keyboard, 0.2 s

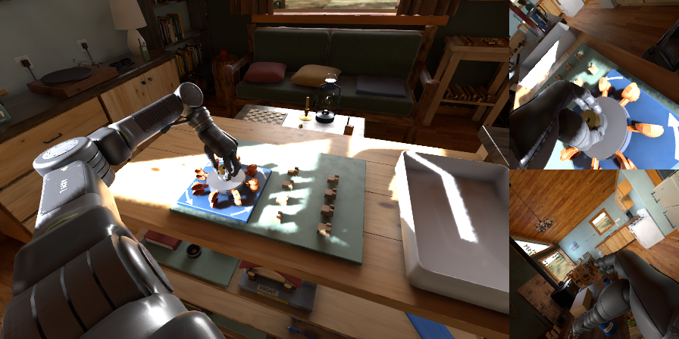R 494 -66 -124, 73 9 68, 68 -23 -70, 96, tips 15 -12 123, 21 106 124, 4 106 125, -13 107 122, -28 104 102. L -111 455 538, 0 100 -2, -84 1 55, 22, tips 14 -28 123, 23 -63 124, 5 -66 121, -10 -42 56, -22 -42 51. Base. Head 49 38. Camera 534, -3 64 77, 100 4 0

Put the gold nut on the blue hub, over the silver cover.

R> d3 f1 s4 L> a10 f7 s11 k3 e26 l1 x17 ring 1 -2 -1
